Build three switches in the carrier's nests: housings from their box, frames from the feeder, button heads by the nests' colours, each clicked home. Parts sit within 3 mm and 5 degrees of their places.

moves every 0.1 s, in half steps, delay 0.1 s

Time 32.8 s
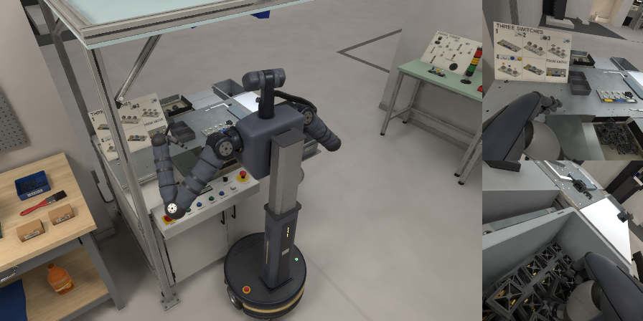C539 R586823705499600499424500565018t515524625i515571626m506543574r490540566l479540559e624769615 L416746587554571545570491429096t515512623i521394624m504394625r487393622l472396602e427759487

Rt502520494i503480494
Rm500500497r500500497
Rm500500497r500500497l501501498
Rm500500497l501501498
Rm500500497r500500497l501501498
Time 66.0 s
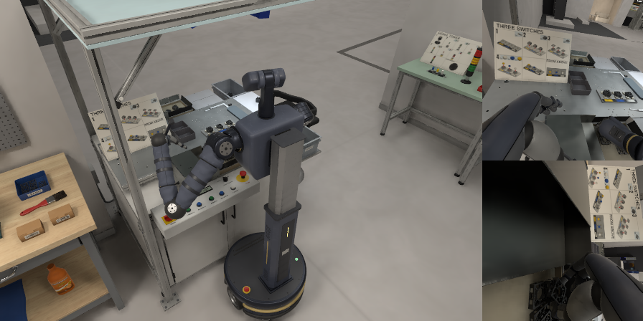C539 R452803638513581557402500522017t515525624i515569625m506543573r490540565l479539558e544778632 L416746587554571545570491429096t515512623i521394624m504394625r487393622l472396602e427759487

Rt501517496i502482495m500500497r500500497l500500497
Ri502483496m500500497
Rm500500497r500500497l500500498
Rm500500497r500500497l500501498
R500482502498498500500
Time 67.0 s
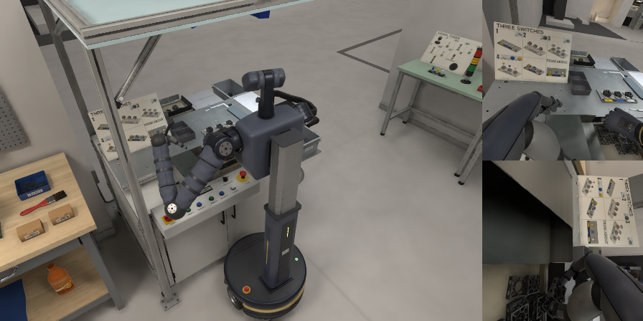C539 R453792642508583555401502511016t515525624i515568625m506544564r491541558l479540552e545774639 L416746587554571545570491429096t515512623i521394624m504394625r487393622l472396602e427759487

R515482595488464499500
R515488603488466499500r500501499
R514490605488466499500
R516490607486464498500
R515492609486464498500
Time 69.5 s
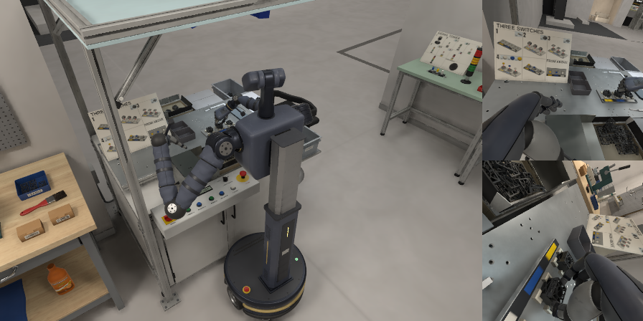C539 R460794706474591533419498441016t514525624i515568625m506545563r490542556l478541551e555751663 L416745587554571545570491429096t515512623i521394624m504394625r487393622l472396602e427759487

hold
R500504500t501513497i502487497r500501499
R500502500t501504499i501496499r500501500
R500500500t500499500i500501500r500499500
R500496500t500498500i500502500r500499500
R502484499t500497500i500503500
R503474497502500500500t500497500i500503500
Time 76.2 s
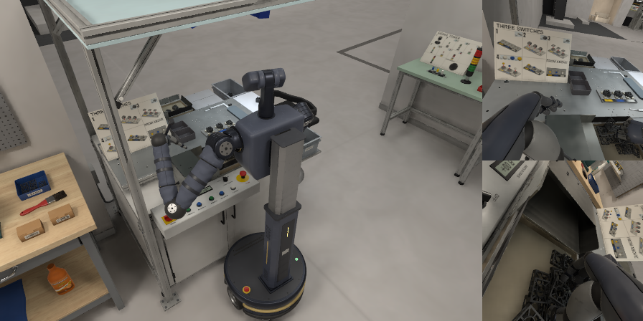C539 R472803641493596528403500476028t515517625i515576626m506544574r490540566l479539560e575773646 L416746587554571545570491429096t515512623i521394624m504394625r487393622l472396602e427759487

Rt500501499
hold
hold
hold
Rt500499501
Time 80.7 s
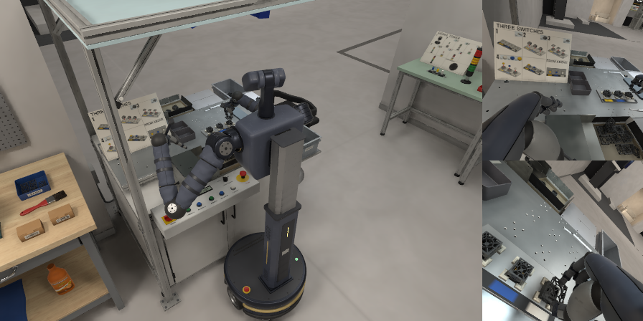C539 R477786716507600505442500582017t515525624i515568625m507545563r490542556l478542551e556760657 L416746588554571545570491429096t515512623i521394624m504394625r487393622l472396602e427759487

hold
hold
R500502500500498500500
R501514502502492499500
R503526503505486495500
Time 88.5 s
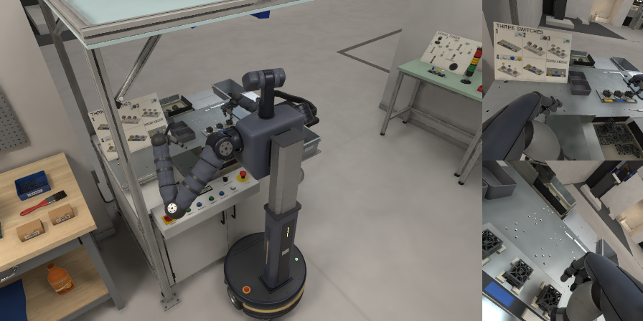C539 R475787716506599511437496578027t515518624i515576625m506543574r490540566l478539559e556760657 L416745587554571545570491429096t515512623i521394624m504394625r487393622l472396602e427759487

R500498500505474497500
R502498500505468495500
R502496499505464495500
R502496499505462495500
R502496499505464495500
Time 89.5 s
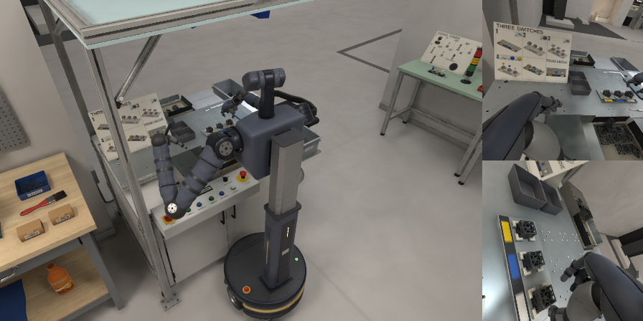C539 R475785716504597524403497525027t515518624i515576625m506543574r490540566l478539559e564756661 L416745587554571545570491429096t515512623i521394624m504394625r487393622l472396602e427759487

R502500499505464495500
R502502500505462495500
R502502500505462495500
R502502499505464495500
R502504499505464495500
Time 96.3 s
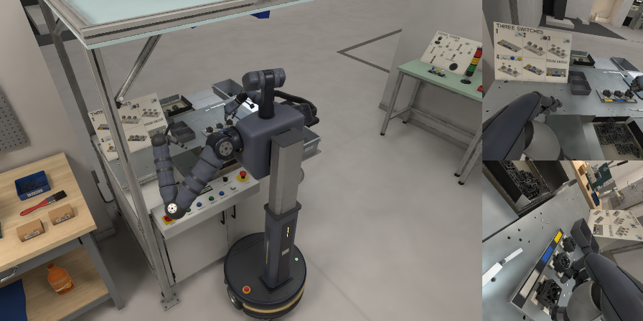C539 R477791717480594528418500442023t515520624i514573626m506544566r490541558l478541552e559749664 L416745587554571545570491429096t515512623i521394624m504394625r487393622l472396602e427759487

Rt500504500i500494500m500499507r500500507l501498507
R500498498t500505500
R500496500498500501500i501493500
Rt500504500i501493500
R500500500t500504500i501493500
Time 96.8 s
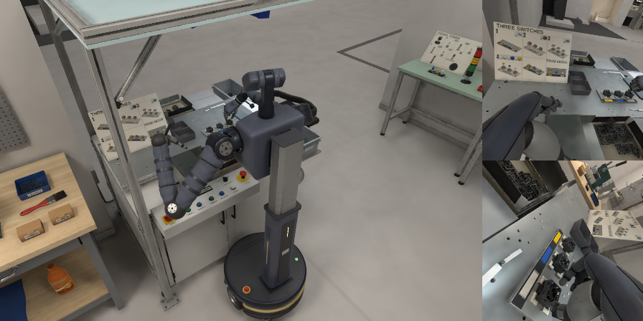C539 R477790716479594527418499442015t515525624i515567626m506543574r490540566l479539559e559749665 L416746587554571545570491429096t515512623i521394624m504394625r487393622l472396602e427759487

Rt500504500i500493500
Rt500504500i500493500
Rt500504500i501493500
R500502500t500504500i501493500
Rt500504500i501493499
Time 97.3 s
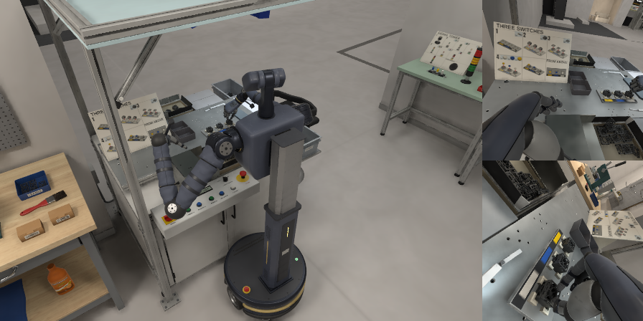C539 R477790716479594527418499442004t515531624i516556626m506543574r490540566l479539559e559749665 L416746587554571545570491429096t515512623i521394624m504394625r487393622l472396602e427759487

R500502500t500505500
Rt499505500
R500502500t500505500
Rt500505500
R500504500t500505500
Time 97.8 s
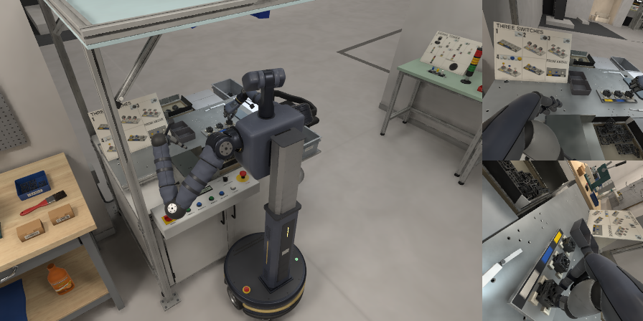C539 R477791716479594527418499442000t515537625i517551625m506543574r490540566l479539559e558749664 L416746587554571545570491429096t515512623i521394624m504394625r487393622l472396602e427759487

R502510499t500506500
R502518499t501505499i501496499
R502526499500500500500t502509497i502491497m500500497r500500497l500501498
R502534499t503510496i502490496l501500497
R502542500i501491497m500500497
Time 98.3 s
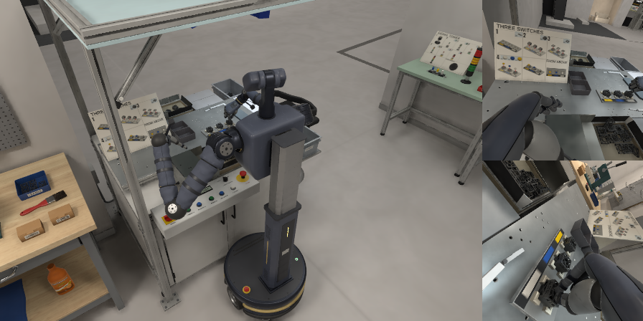C539 R477792716479594528418498442000t512540624i517550625m506543573r490540564l479539558e559750664 L417745587554571545570491429096t515512623i521394624m504394625r487393622l472396602e427759487

R500546502m500500497r500500497l501501497
R500546502m500500497l500500498
Rt506508498m500500497r500500497l500500498
Rt506507499i501494498m500500497r500500497l500500498
Rm500500497
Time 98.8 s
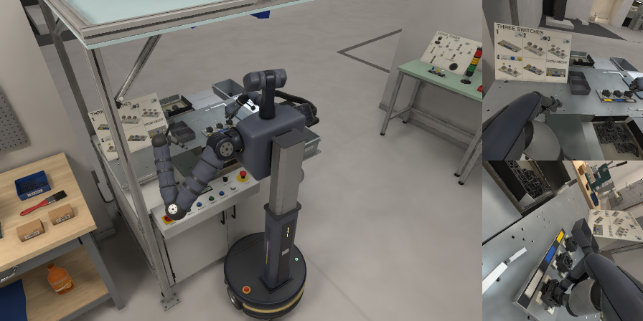C539 R478792716478593529418499443000t509542623i517549625m506543568r491540560l479539555e560751664 L417745586554571545570492429096t515512623i521394624m504394625r487393622l472396602e427759487

R499540504t507506499i501495498
R500520502497500497500t507498500i500502500m500500501r499501501l500500501
R502494499t507485502i498517502m500500506r500500502e515496504
R510470492498500500500t507477501i498522501r499501505l500499505
R520450485t505477501i498524501m500500506r500500504
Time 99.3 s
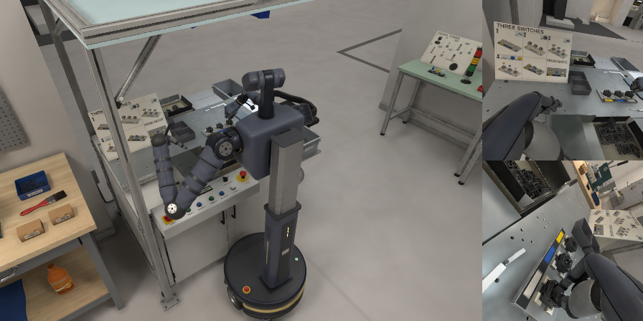C539 R478791716479594529418499443000t513535624i516555626m506543569r490540560l479540554e561751664 L416746588554571545570491429096t515512623i521394624m504394625r487393622l472396602e427759487

R526454478501500502500t501486500i499517499m500500502r500500504
R524470479t500495500m500500502r500500502l500500502 L502498499
R511488488i500503499r500500502
hold
hold
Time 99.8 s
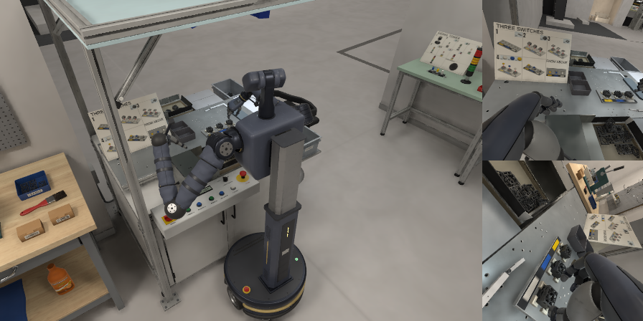C539 R483783712478593529418499443027t515517625i515576625m506543574r490541565l478539559e570751665 L416745588554571545570491429096t515512623i521394624m504394625r487393622l472396602e427759488

R498500500 L500502498
R499498498 L501500496
Rt500497500i500504501
R500500500t500488501i500514501
Rt500478500i500524500
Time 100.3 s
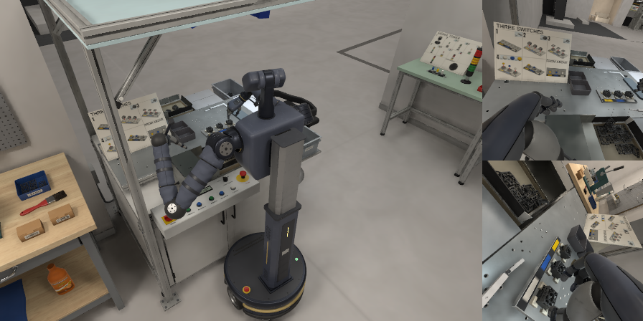C539 R482783712478593529418499443030t515516625i515578626m506543574r490540566l478539559e569751665 L416745587554571545570491429096t515512623i521394624m504394625r487393622l472396602e427759487

Rt500475498i500522498
Rt500481497i500516497
hold
hold
hold
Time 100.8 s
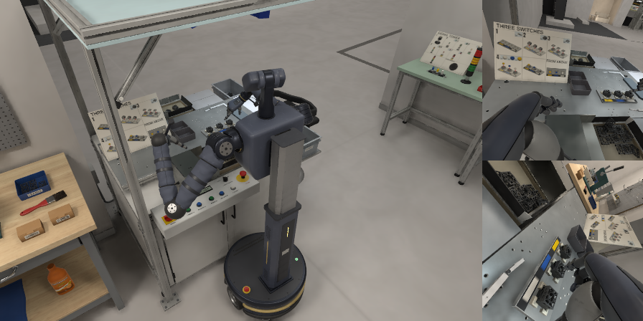C539 R482783712478593529418499443071t515488623i515605624m506543574r490540566l478539559e569751665 L416745587554571545570491429096t515512623i521394624m504394625r487393622l472396602e427759487

hold
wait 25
R521518481500504500500t500508502i500497501
R541536461500510500500t500516502i500489502
R551532453500520500500t500517498i500489502
R551516453498530500500t500512495i500487499
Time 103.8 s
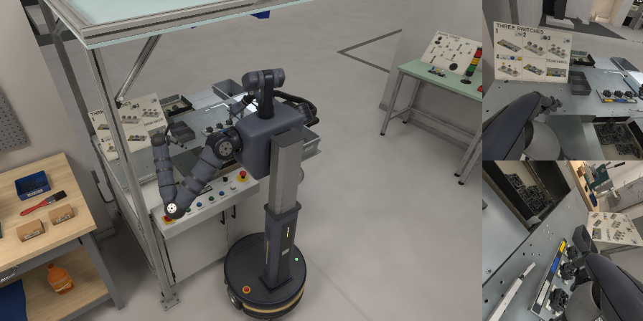C539 R488788706480593530415499447058t515498625i515598626m506543574r490540566l478539559e576755662 L416746587554571545570491429096t515512623i521394624m504394625r487393622l472396602e427759487

R549506455498534501500t500510489i500489493
R544504456498534501500t501510485i500489488
R544504456498536500500t501511487i501489484
R546502458498536500500t501509492i501490488
R546502458498534500500t500503497i501491494
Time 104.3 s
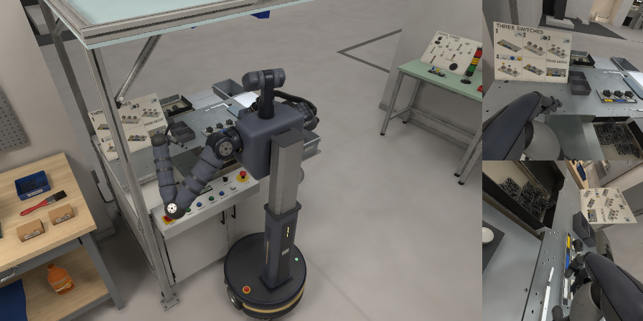C539 R502789694490594534403498478029t516517608i516578611m506543574r490540566l478539559e597760653 L416745587554571545570491429096t515512623i521394624m504394625r487393622l472396602e427759487

R544504458498536500500t501504499i501498498
R544504458500536500500t500500499i500499500
R546506456500534500500t500503500i500498499m500500499r500500499l501500499
R554516452498528500500t500499500i500499500m500500501r500499500l501500500
R559524447498520500500t500501500i500497499m500500499r500500499
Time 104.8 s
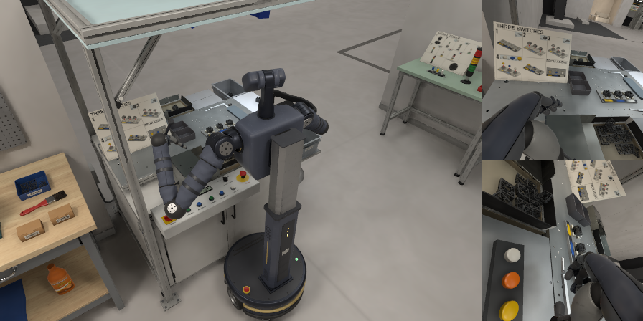C539 R515791682501594535401497510022t516521606i517572607m506543573r490540565l479539559e611761644 L416745587554571545570491429096t515512623i521394624m504394625r487393622l472396602e427759487

R551526453498510500500i500499500m500500501r500500501l500500501
R538522464
R519514482t500503500i500496500m500500498r500500498l500501498
Rt500501501i500500501m500501500r499500500l500501500
Rr500500501
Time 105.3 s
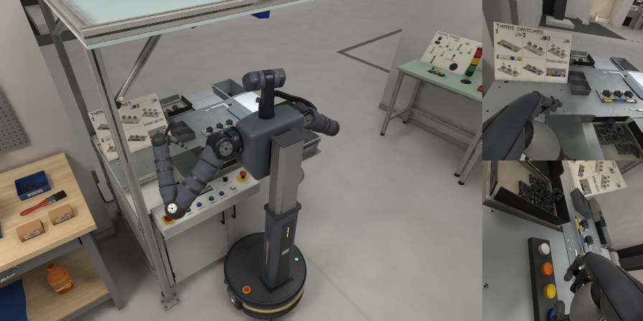C539 R525796673503594534401497517019t516522606i517569607m506543573r490540565l479539559e624757635 L416745587554571545570491429096t515512623i521394624m504394625r487393622l472396602e427759487

R500500500m500500502l500500501
R500502498
R502520500
R502538500
R500538500
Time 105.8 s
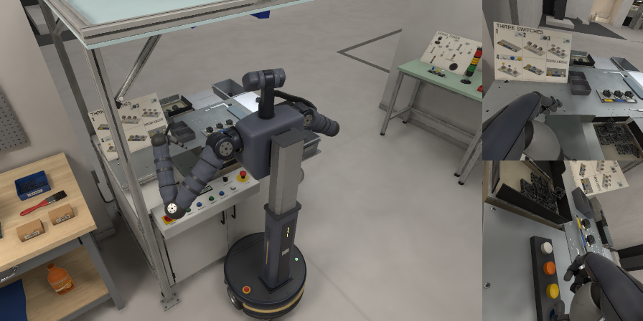C539 R525799673504594533401498517020t516522607i517571608m506544575r490540567l478540559e624757634 L416745587554571545570491429096t515512623i521394624m504394625r487393622l472396602e427759487

R498528500502500500500
R500516500
hold
Ri500501500
Rt501499500
Rt502504500i501496500
Rt501505500
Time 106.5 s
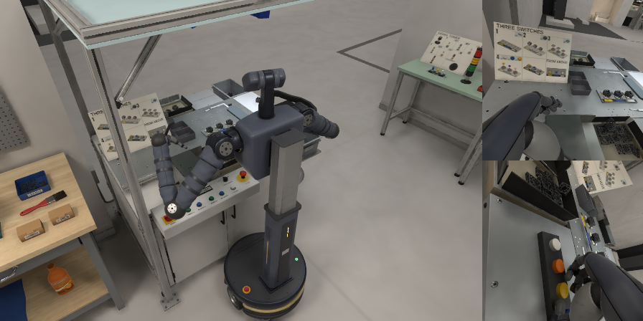C539 R525803673503594534401497517020t516523606i517571607m506544575r490540567l478540559e624759632 L416745587554571545570491429096t515512623i521394624m504394625r487393622l472396602e427759487

hold
Ri500496501
Ri500496501
Rt501501501i500496501
R502506500t501502500i500495500
Ri500500501
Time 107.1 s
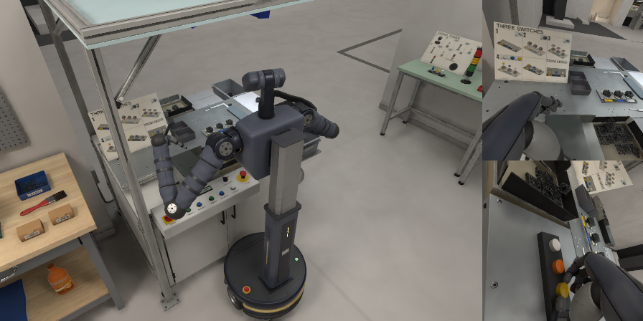C539 R525803673503594534401497517012t517528606i518565607m506544575r490540567l478540559e623759632 L416745587554571545570491429096t515512623i521394624m504394625r487393622l472396602e427759487

Ri501498499m500500499r500500499
Rt501504498i501496498m500500497r500500497l500500498
Rt501506498i501493497l501500497
Rm500500497r500500497
Rt501506499i501492498m500500497r500500497l501501498
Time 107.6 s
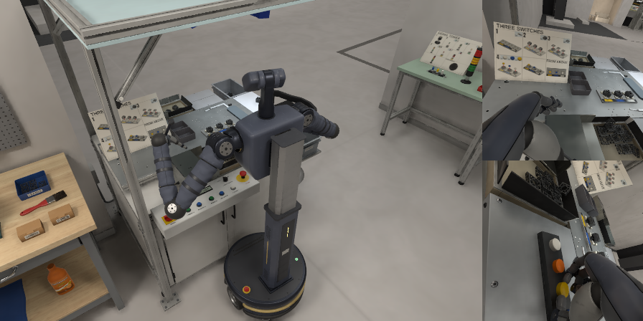C539 R525803673503594534401497517009t517530605i518564607m506544572r490540564l479540558e624759632 L416745587554571545570491429096t515512623i521394624m504394625r487393622l472396602e427759487

Rt501506498m500500497r500500497l500500498
Rm500500497r500500497l500500498
R500502500
R498480501m500500497r500500497l500501498
R489452503
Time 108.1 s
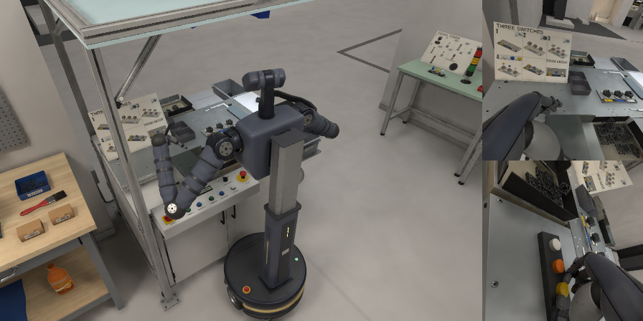C539 R525803673503594534401497517009t517530606i518564607m507544568r490540560l479540555e624759632 L416745587554571545570491429096t515512623i521394624m504394625r487393622l472396602e427759487

R465432509t500503499i501494498m500500497r500501497l500501498
R438430515t500501499i501496498m500500497l500501498
R417450524m500501498r499502499
R404476529m500501500
R399490530l500500501
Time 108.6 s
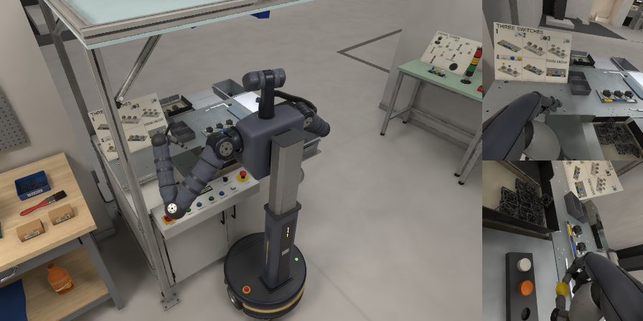C539 R513789677503594534401498517009t518530606i518564608m507544564r490541557l478542552e610764642 L416745587554571545570491429096t515512623i521394624m504394625r487393622l472396602e427759487

R399494530t500502499
R400494528t500503498i501495498
R399496530t500504498i501494498m500500499r500501499l501500499
R397496529
R397496529t500505498i501493497l500500499
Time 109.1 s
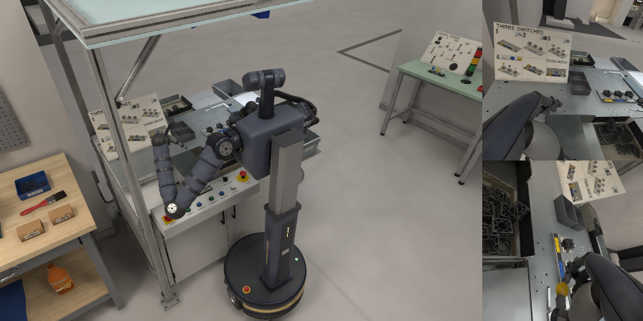C539 R485787685504594534401498517009t518530606i518564608m507545564r490542557l478542552e579769650 L416745587554571545570491429096t515512623i521394624m504394625r487393622l472396602e427759487

R399496530t500506497i501492496m500500499
R401498530
R404500529i501492497
R408502528
R426510522
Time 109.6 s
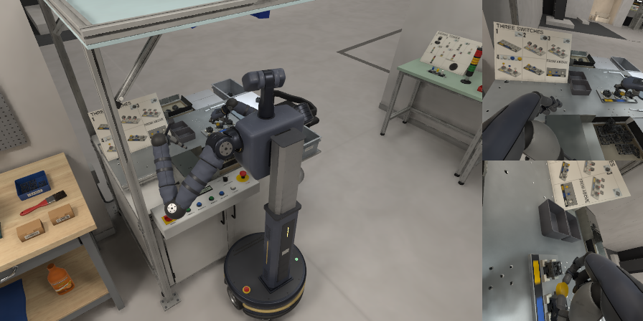C539 R457786693504594534401498517009t517530606i518563607m507545563r490543556l478542551e552763653 L416745587554571545570491429096t515512623i521394624m504394625r487393622l472396602e427759487

R447516515
R473512510
hold
Rt500504498i502493497
Rt500502499i501495498
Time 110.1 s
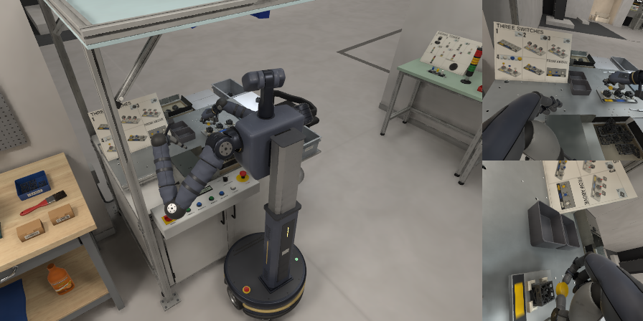C539 R444788696504594534401498517009t517530606i518563608m507545563r490543556l478542551e540759652 L416746587554571545570491429096t515512623i521394624m504394625r487393622l472396602e427759487

Rt499501499i500496498m500500501
Ri500496498r500500501l501500501
R502508500m500500502
R502518500
R502524500
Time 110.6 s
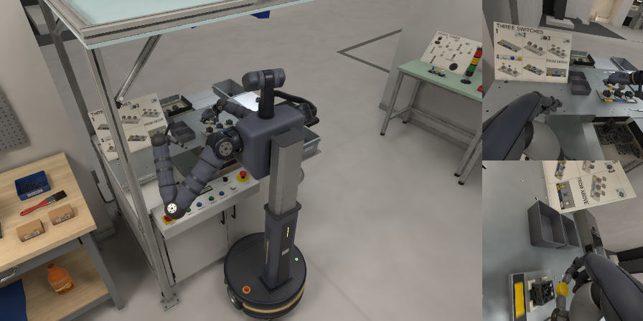C539 R445789696503594534401497517010t517530606i518564608m507545564r490543557l478542552e540759652 L416745587554571545570491429096t515512623i521394624m504394625r487393622l472396602e427759487

R502522500
R502518500
R500514500
R500510500
R500510500
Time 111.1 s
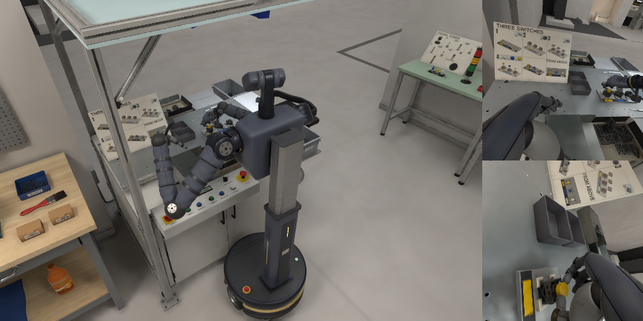C539 R445794697504594534401498517010t517530606i518564608m507545565r490543557l478542552e541761651 L416745587554571545570491429096t515512623i521394624m504394625r487393622l472396602e427759487

R500508500
hold
hold
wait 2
Ri500498499
R500500500t501500500i500499500
